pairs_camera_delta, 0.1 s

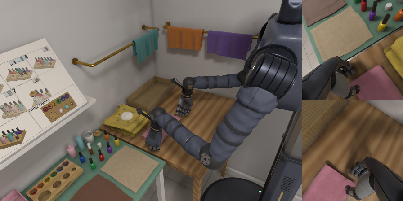R 166 76 1297, -40 90 17, 45 3 89, 32, tips 15 23 124, 21 70 125, 4 71 125, -13 71 121, -27 73 109. L 19 211 1125, 23 31 92, 44 -88 18, 32, tips 15 -23 124, 21 -70 126, 4 -71 125, -12 -71 122, -28 -73 109. Base. Camera 858, -8 -81 -58

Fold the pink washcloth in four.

R: position x=+2 y=-2 z=+3 rotation rx=+0.1 ry=+0.0 rz=+0.1 grip=-1 thumb thumb_x=+0 thumb_y=-1 thumb_z=+0 index index_x=+0 index_y=+1 index_z=+0 middle middle_x=+0 middle_y=+0 middle_z=+0 ring ring_x=+0 ring_y=+0 ring_z=+0 little little_x=+0 little_y=+0 little_z=+0 | L: position x=-1 y=+2 z=-2 grip=+1 thumb thumb_x=+0 thumb_y=+0 thumb_z=+0 index index_x=+0 index_y=-1 index_z=+0 middle middle_x=+0 middle_y=+0 middle_z=+0 ring ring_x=+0 ring_y=+0 ring_z=+0 little little_x=+0 little_y=+0 little_z=+0 | base forward=+0 left=+0 turn_left=+0.0
